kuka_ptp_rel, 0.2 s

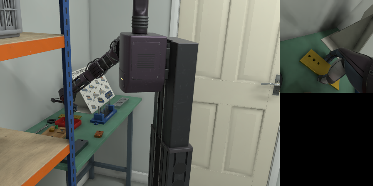R joints 29 58 -62 47 43 -62 118, 331 -600 12, 0 -2 -100, -36 -93 1, 45, tips 12 9 104, 20 66 105, 6 66 105, -8 33 51, -18 34 45. Torso joints 798. Base. Camera 319 1023 663, -25 -92 -30, -97 25 4

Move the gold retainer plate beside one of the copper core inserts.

PTP_REL {A1 -0.23, A2 0.97, A3 0.10, A4 1.78, A5 0.04, A6 -0.75, A7 0.55}
GRIP(29.9)
SET_ring({ring_x 0.0, ring_y 0.5, ring_z -0.9})
SET_little({little_x -0.1, little_y 0.1, little_z -0.9})
